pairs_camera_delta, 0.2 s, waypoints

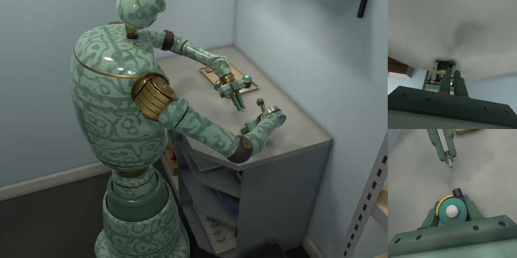R 241 -2 1582, -32 20 93, 88 -31 37, 53. L 209 -96 1612, 43 90 -1, 84 -40 36, 9. Base. Camera 1790, -2 -78 -63

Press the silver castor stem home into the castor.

R: position x=+0 y=+0 z=+0 rotation rx=-0.1 ry=+0.0 rz=+0.0 grip=-40 | L: position x=+3 y=+7 z=-7 rotation rx=-2.0 ry=-2.9 rz=+0.6 grip=-9 | base forward=+0 left=+0 turn_left=+0.0
